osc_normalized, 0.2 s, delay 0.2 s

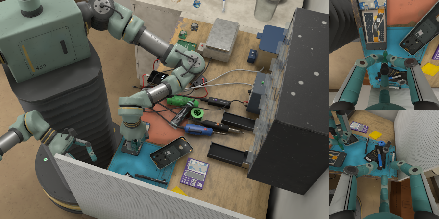R 411 -30 141, 71 50 -50, 49 -86 -15, 36, tips 0 -26 146, 23 13 147, -22 12 146. L 386 159 92, 1 0 -100, 32 95 0, 6, tips 0 14 146, 9 -5 147, -8 -3 146. Base. Camera 1015 -79 1259, -50 29 -82, 48 87 1

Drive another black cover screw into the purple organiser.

[0.000, 0.000, 0.000, 0.000, 0.000, 0.000, 0.50, 0.000, 0.000, 0.000, 0.000, 0.000, 0.000, 0.000, 0.000, 0.000, 0.013, -0.005, 0.000, -0.005, -0.010, 0.680, 0.52, 0.000, 0.000, 0.000, 0.000, 0.000, 0.000, 0.000, 0.000, 0.000, 0.000, 0.000, 0.000]
